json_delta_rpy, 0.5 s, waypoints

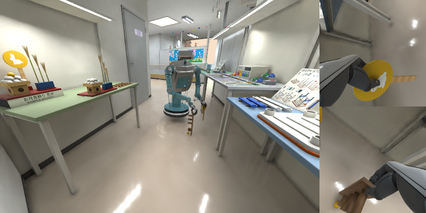R 551 -8 344, -7 -8 -99, 70 71 -10, 6, tips 14 32 124, 21 53 125, 5 55 125. L 372 311 347, -9 46 -88, -99 -16 2, 2, tips 17 -37 124, 17 -55 126, 4 -53 124. Base. Camera 1787 -908 1036, -88 29 -37, 32 95 -1

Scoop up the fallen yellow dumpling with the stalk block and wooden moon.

{"right": {"position": {"x": -1.1, "y": -0.8, "z": -7.0}, "grip": 0.00, "thumb": {"thumb_x": 6.6, "thumb_y": 31.0, "thumb_z": -13.0}, "index": {"index_x": -2.3, "index_y": -22.2, "index_z": -12.1}, "middle": {"middle_x": 0.1, "middle_y": -6.1, "middle_z": -2.5}}, "left": {"position": {"x": -0.2, "y": -0.2, "z": 0.6}, "grip": 0.00, "thumb": {"thumb_x": -1.1, "thumb_y": -23.1, "thumb_z": -10.1}, "index": {"index_x": 1.9, "index_y": 21.0, "index_z": -9.0}, "middle": {"middle_x": 0.4, "middle_y": 5.4, "middle_z": -3.0}}, "base": {"forward": 0.0, "left": -0.1, "turn_left": 0.0}}
